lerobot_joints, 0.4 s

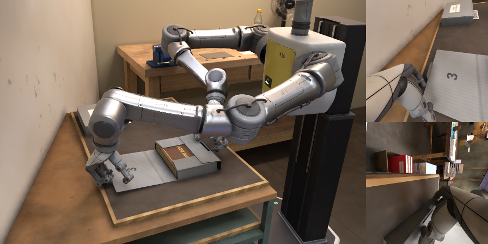R joints 92 23 -97 121 24 -43 9, 473 221 49, 70 28 -65, -51 84 -19, 30, tips 14 18 121, 17 81 123, 7 47 77, -11 44 68. L joints 69 44 -42 50 83 -90 -16, 758 354 33, -43 5 -90, -73 57 38, 27, tips 15 -21 122, 17 -80 123, 7 -47 80, -11 -43 71. Torso joints 626. Base. Camera 779 1190 605, -21 -88 -42, -97 23 2
{"right_j1.pos": 91.9, "right_j2.pos": 23.4, "right_j3.pos": -97.2, "right_j4.pos": 121.3, "right_j5.pos": 24.3, "right_j6.pos": -42.6, "right_j7.pos": 9.1, "right_grip.pos": 29, "right_thumb_x.pos": 14.3, "right_thumb_y.pos": 17.6, "right_thumb_z.pos": 121.3, "right_index_x.pos": 16.9, "right_index_y.pos": 80.9, "right_index_z.pos": 123.0, "right_middle_x.pos": 6.7, "right_middle_y.pos": 47.3, "right_middle_z.pos": 77.0, "right_ring_x.pos": -11.2, "right_ring_y.pos": 44.1, "right_ring_z.pos": 68.3, "left_j1.pos": 69.5, "left_j2.pos": 43.8, "left_j3.pos": -42.5, "left_j4.pos": 50.5, "left_j5.pos": 83.2, "left_j6.pos": -90.4, "left_j7.pos": -15.8, "left_grip.pos": 26, "left_thumb_x.pos": 14.8, "left_thumb_y.pos": -20.8, "left_thumb_z.pos": 122.1, "left_index_x.pos": 16.6, "left_index_y.pos": -80.4, "left_index_z.pos": 123.2, "left_middle_x.pos": 7.1, "left_middle_y.pos": -47.5, "left_middle_z.pos": 79.9, "left_ring_x.pos": -10.7, "left_ring_y.pos": -43.4, "left_ring_z.pos": 71.0, "t1.pos": 626.2, "forward.pos": 0.0, "left.pos": 0.0, "turn_left.pos": 0.0}

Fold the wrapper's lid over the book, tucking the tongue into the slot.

{"right_j1.pos": 91.1, "right_j2.pos": 23.5, "right_j3.pos": -97.1, "right_j4.pos": 121.0, "right_j5.pos": 23.7, "right_j6.pos": -42.5, "right_j7.pos": 9.3, "right_grip.pos": 26, "right_thumb_x.pos": 14.4, "right_thumb_y.pos": 21.0, "right_thumb_z.pos": 121.5, "right_index_x.pos": 16.9, "right_index_y.pos": 80.8, "right_index_z.pos": 123.0, "right_middle_x.pos": 6.7, "right_middle_y.pos": 47.3, "right_middle_z.pos": 77.1, "right_ring_x.pos": -11.2, "right_ring_y.pos": 44.1, "right_ring_z.pos": 68.2, "left_j1.pos": 73.8, "left_j2.pos": 43.9, "left_j3.pos": -41.8, "left_j4.pos": 48.0, "left_j5.pos": 84.9, "left_j6.pos": -97.1, "left_j7.pos": -14.7, "left_grip.pos": 26, "left_thumb_x.pos": 14.7, "left_thumb_y.pos": -20.8, "left_thumb_z.pos": 122.1, "left_index_x.pos": 16.7, "left_index_y.pos": -80.4, "left_index_z.pos": 123.4, "left_middle_x.pos": 7.1, "left_middle_y.pos": -47.6, "left_middle_z.pos": 79.9, "left_ring_x.pos": -11.4, "left_ring_y.pos": -43.4, "left_ring_z.pos": 71.4, "t1.pos": 625.9, "forward.pos": 0.2, "left.pos": 0.1, "turn_left.pos": 0.0}
